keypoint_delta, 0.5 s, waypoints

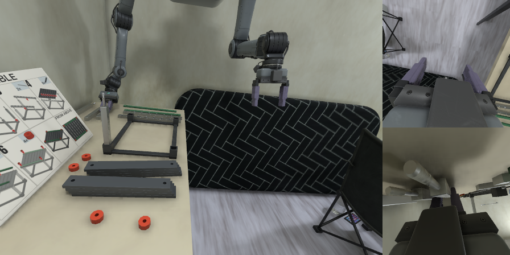R -450 363 924, 4 62 -79, 100 0 5, 23. L 311 145 632, 11 97 -20, -99 10 -5, 94. Base. Camera 381, 5 40 91, 99 -12 0

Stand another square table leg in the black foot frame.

R503474497522502503476502501 L500500500 B500500500
